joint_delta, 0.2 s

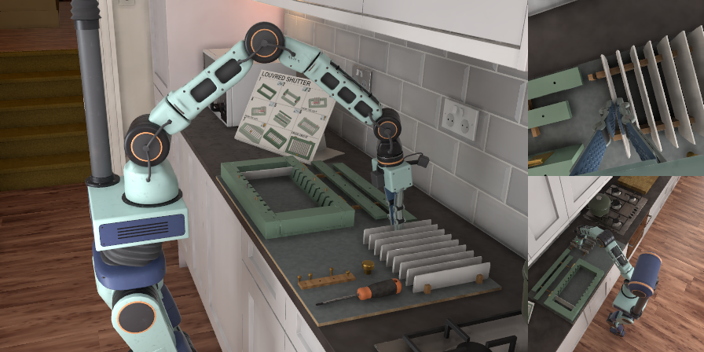R joints 13 45 -8 84 14 41 -27, 632 -176 54, 21 1 -98, -1 -100 -1, 5. Torso joints 423. Base. Camera -135 -1335 712, 30 88 -36, 95 -32 1

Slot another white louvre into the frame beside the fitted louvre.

R499490498498498512503495 B500500500
